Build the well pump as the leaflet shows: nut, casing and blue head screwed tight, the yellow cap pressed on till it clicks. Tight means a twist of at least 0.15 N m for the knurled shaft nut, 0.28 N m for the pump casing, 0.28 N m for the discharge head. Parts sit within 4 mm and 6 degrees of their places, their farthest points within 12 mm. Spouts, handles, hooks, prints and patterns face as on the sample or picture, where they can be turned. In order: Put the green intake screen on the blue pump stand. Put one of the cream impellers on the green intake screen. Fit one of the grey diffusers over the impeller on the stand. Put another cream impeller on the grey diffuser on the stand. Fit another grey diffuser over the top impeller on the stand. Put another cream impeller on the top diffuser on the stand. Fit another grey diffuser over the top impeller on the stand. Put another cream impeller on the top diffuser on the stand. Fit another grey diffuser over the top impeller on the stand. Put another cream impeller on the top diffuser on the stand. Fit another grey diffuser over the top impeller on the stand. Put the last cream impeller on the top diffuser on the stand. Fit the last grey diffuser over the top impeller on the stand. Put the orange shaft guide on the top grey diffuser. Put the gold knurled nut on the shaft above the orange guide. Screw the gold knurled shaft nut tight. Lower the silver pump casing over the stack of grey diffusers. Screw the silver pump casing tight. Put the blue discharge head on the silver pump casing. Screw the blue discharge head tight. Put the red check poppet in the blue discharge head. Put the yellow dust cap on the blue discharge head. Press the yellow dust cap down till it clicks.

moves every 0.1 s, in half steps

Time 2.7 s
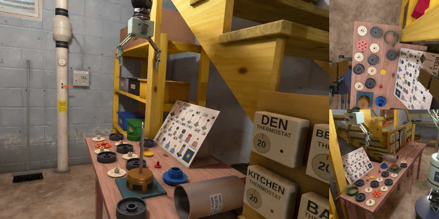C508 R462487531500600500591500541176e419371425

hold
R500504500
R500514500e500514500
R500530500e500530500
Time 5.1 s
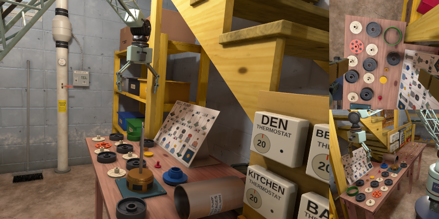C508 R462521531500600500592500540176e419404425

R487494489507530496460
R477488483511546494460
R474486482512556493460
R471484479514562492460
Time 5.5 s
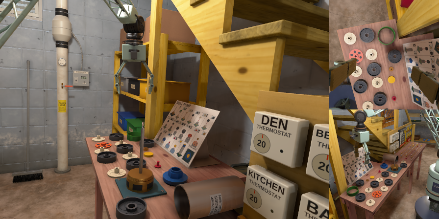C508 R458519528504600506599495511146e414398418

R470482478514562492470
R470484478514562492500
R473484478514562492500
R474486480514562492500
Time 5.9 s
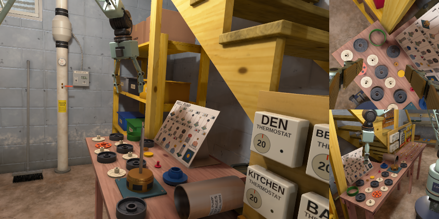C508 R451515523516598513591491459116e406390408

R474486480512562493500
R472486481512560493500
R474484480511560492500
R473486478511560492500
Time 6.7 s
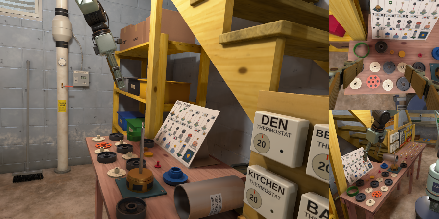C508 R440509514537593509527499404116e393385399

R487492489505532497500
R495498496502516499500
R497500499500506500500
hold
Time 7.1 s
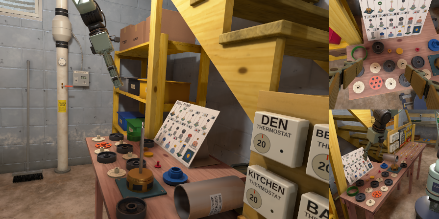C508 R439508514539592507516501401116e391385400

hold
R505522513500502500500
R512544530500506500500
R519572549497510499500
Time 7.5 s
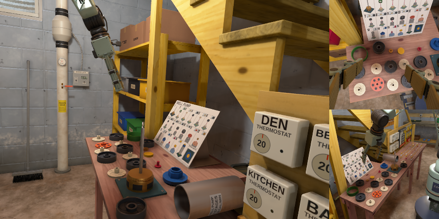C508 R440515518539592505513500401116e392387404

R521582557500510500500
R521590564502510499500
R522590563502512499500
R522592566502512499500
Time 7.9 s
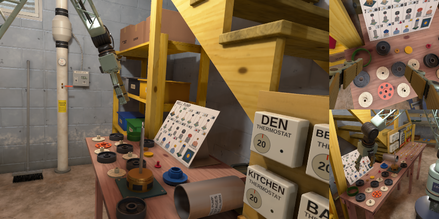C508 R445533530539592500504499400116e396399424

R523592565502510499500
R522590563504510498500
R523590565504510500500
R523590565504510500500
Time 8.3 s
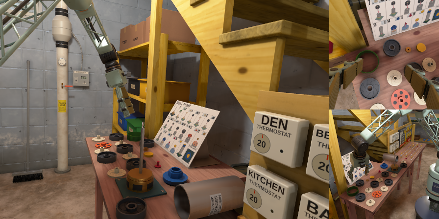C508 R450552544538592496495498400116e400414443

R523590565504510498500
R522588563505508497500
R521582561
R517558545504500500500
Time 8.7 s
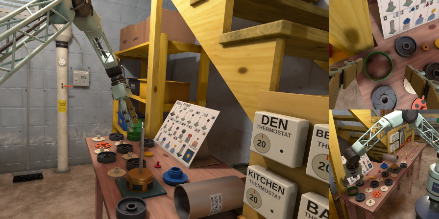C508 R454568555539592494489498401116e403432459

R512538530
R506516515
hold
hold
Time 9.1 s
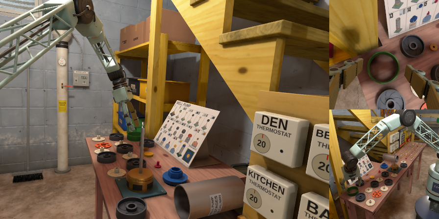C508 R455573559538592495490499401116e405436462

hold
R500514500502500499500
R500530500
R501546502
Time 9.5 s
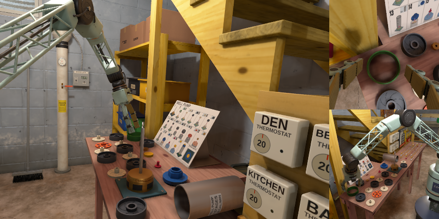C508 R455576559539592496490500401116e405437463

R503550501
R500544500
R499534498500500500477
R500520500
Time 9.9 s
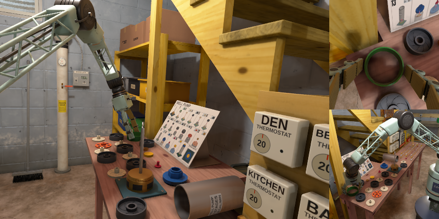C508 R455586559539592495489500401115e405442466

R500510500
hold
hold
hold
hold
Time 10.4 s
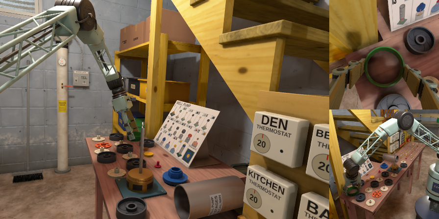C508 R455586559539592496490500401100e405442466

hold
R501472497
R502444490
R505424463500508500500
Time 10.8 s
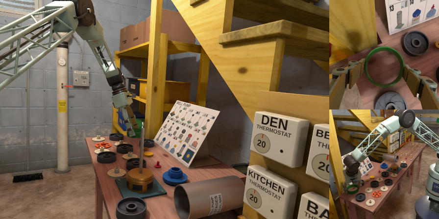C508 R455579557539592496490500401100e405439464

R512428434500518500500
R518434411498524501500
R520444398496528502500
R520454394496528502500
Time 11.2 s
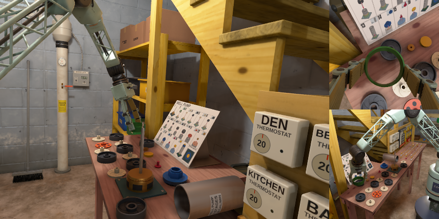C508 R459566539538592491473502404100e406424452

R519454392496528500500
R520452394496528500500
R522454393494530501500
R522454393495530503500
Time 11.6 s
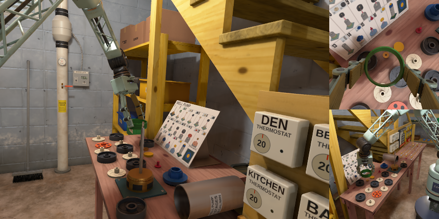C508 R463557519536592485458502409100e408411438

R520454394494528501500
R520454394496528500500
R519454395496528500500
R519452392496528500500
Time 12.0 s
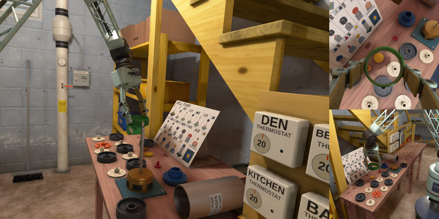C508 R467546494531592478439502421100e410401424

R520454394494528501500
R522454393494530501500
R522454393494530501500
R519452392496528500500
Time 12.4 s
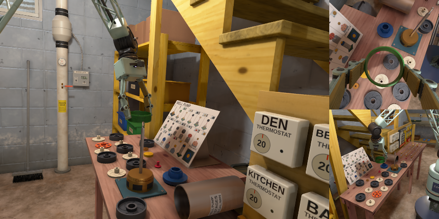C508 R471537472526592472425501434100e412392409

R519452392496528500500
R520452394496528500500
R520454394496528500500
R519458392496528500500
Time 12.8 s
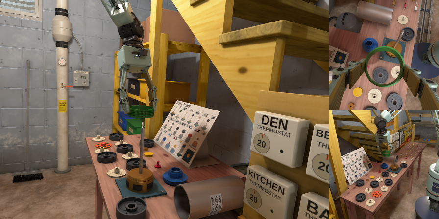C508 R475527450520593468414501450100e412385392

R521464391496526500500
R522472388496518500500
R521486391496508500500
R517520409
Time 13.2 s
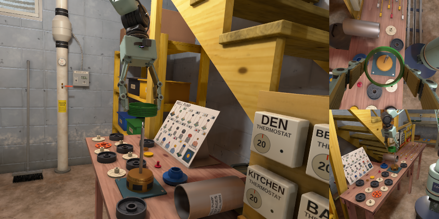C508 R479523427516593466409500459100e411379377

R514556433
R509590466
R502608487
R500618500
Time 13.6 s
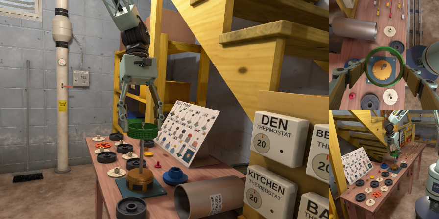C508 R481542421516592463409499459100e416382381

R499616503
R499612503
R500606500
R500580500
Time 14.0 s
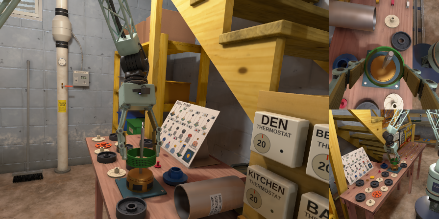C508 R481565421516591463409499459100e427390396

R500552500
R498522501
hold
hold
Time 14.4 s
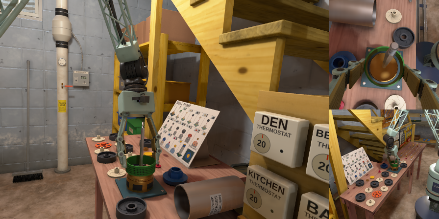C508 R481570421516592464409500459100e430393400

hold
R501510497
R501520497
R502526499
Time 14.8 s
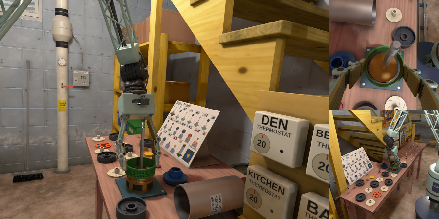C508 R481572421516592464409500459100e431393401

R500524500
R499524503
R498526501
R500530500
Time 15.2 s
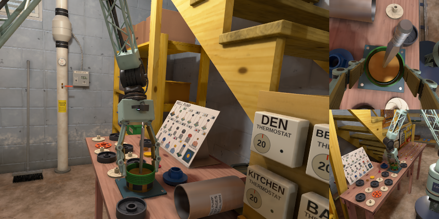C508 R481577421516592464409500459100e433396405

R502534499
R500532500
R500526500
R498514501
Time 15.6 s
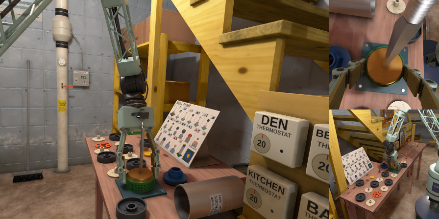C508 R481584421516592464409500459100e437400409

hold
hold
hold
R500500500500500500516
hold
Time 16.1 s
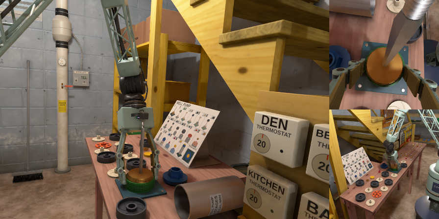C508 R481584421516592464409500459100e437400409

hold
hold
hold
hold
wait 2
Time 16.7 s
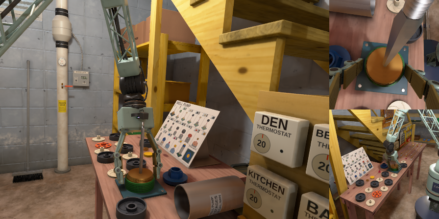C508 R481584421516592464409500459116e437400409

R496480509
R491460521
R475452538505494504500
R463458549511486508460
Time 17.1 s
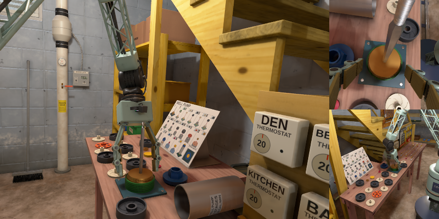C508 R478578425516593466409500457116e432397406

R460462544518476513460
R461464532524470519460
R464470522527468522500
R463476515527468522460
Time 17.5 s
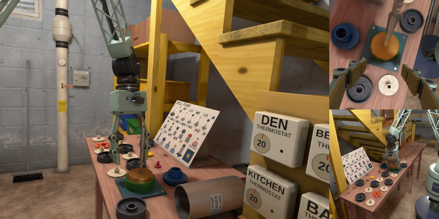C508 R470571432511598482420498440092e424389395

R461484516527468522460
R457496521525470521462
R463508520517480516500
R473520517
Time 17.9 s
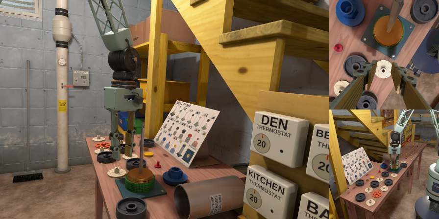C508 R463569436502600498433500426041e422385387

R484520513
R492510506501500502500
hold
hold
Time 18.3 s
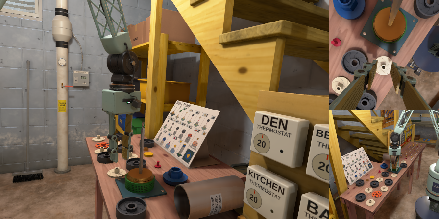C508 R460572438500600500434500425039e423386389

R496514505
R489530508500498500500
R486546512500496500500
R485550510500496500500
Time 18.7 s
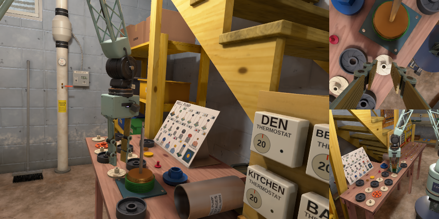C508 R458577439500600500435500424039e425389394

R490548507
R497538504500500500470
R503520501503500501500
R500508500
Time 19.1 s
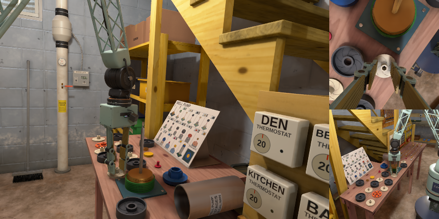C508 R457585440500600499436500423033e429393401

hold
hold
hold
hold
hold
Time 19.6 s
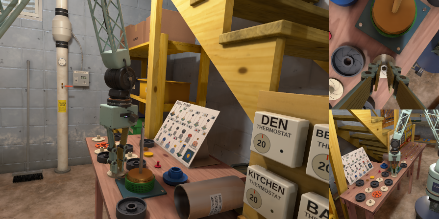C508 R457585440500600500436500423016e429393401

R502476499
R503446496500496500500
R510416488500480500500
R521402484500462500500
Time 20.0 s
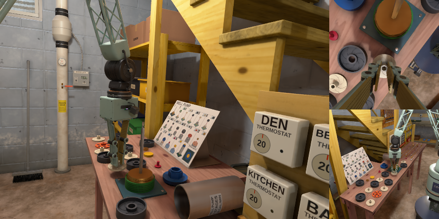C508 R458576439500600501440501420016e424388392

R527394479498448501500
R531394472497442499500
R532396471497442499500
R532396471497442499500
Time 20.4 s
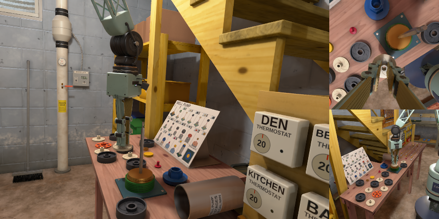C508 R464553434500600502476502403016e415379374

R531396474497440499500
R533396473497440499500
R534398470496440500500
R538404469496442500500
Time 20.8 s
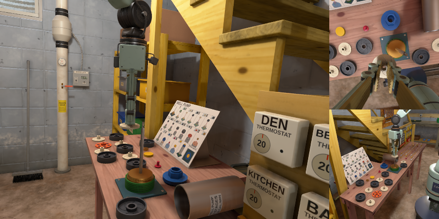C508 R470531428500600502519502402016e406375359

R550428457497456499500
R560460447497474499500
R552496457497488499500
R531518474
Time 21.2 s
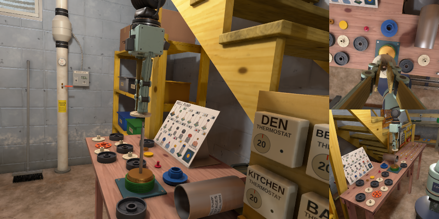C508 R481522419498600502541502409016e406374354

R513520491
hold
hold
hold
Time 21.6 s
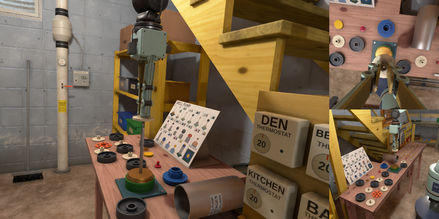C508 R482524418500600500541500409016e407374355

R500518500
R500536500
R501554502
R500560500
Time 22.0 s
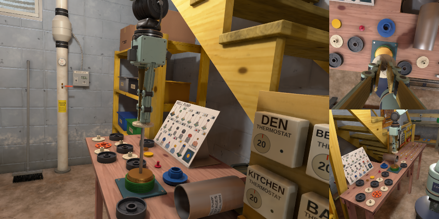C508 R482530418499600500541500409016e411375358

R500580500
R499596498
R499608498
R499610498
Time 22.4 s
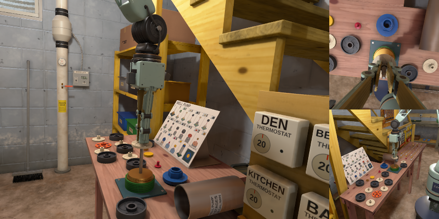C508 R482550418499600500541500409016e421379366

R499606498
R499594498
R499568498
R499544498501500497523
